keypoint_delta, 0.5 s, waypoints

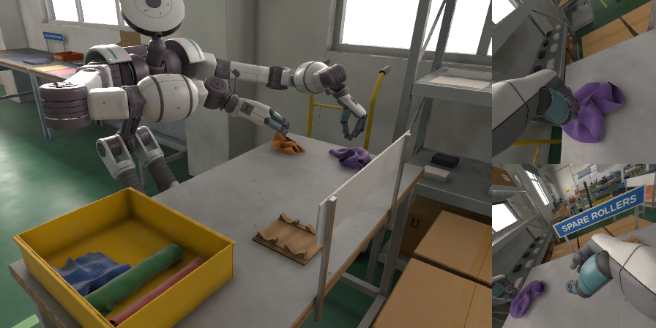R 118 394 1168, 69 58 43, 52 0 -85, 30, tips 21 33 153, 30 83 155, 6 84 155. L 438 517 1411, -9 100 3, -93 -9 34, 0, tips 20 -51 153, 31 -65 155, 6 -64 154. Base. Camera 1465, 0 42 91, 100 -1 0

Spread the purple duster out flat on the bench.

R500500500502500496498500504t500500500 L498499490490499508515501493t501513500i501487500m500489500 B500500500
